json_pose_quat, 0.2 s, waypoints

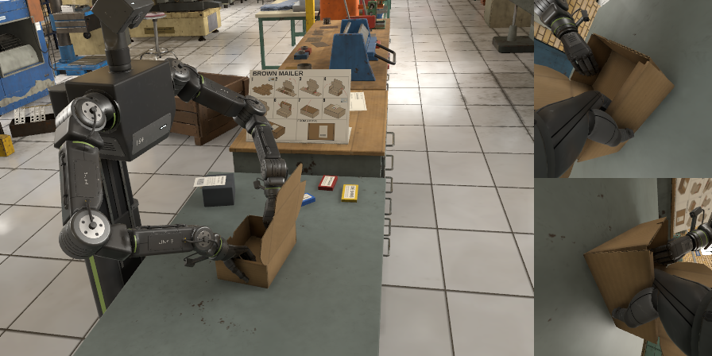R 445 -105 24, 60 -7 -80, -3 99 -11, 4, tips 13 29 104, 18 46 105, 3 45 105, -10 44 102, -23 43 91. L 442 126 28, 24 16 -96, 1 99 16, 5, tips 13 -31 105, 18 -48 106, 2 -48 107, -12 -46 104, -25 -43 92. Base. Camera 1020 -1177 900, -38 82 -43, 92 39 -6
{"right": {"position": [0.445, -0.105, 0.024], "rotation": [0.315, -0.031, 0.947, -0.047], "gripper": 0.004, "thumb": [0.013, 0.029, 0.104], "index": [0.018, 0.046, 0.105], "middle": [0.003, 0.045, 0.105], "ring": [-0.010, 0.044, 0.102], "little": [-0.023, 0.043, 0.091]}, "left": {"position": [0.442, 0.126, 0.028], "rotation": [0.120, 0.014, 0.989, 0.081], "gripper": 0.005, "thumb": [0.013, -0.031, 0.105], "index": [0.018, -0.048, 0.106], "middle": [0.002, -0.048, 0.107], "ring": [-0.012, -0.046, 0.104], "little": [-0.025, -0.043, 0.092]}, "base": [0.000, 0.000, 0.000]}

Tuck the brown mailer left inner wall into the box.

{"right": {"position": [0.446, -0.107, 0.018], "rotation": [0.323, -0.027, 0.945, -0.049], "gripper": 0.000, "thumb": [0.015, 0.045, 0.098], "index": [0.017, 0.038, 0.102], "middle": [0.004, 0.041, 0.103], "ring": [-0.010, 0.043, 0.101], "little": [-0.023, 0.042, 0.091]}, "left": {"position": [0.443, 0.127, 0.029], "rotation": [0.283, 0.006, 0.957, 0.062], "gripper": 0.000, "thumb": [0.015, -0.047, 0.098], "index": [0.017, -0.039, 0.103], "middle": [0.003, -0.042, 0.104], "ring": [-0.010, -0.040, 0.101], "little": [-0.024, -0.042, 0.091]}}
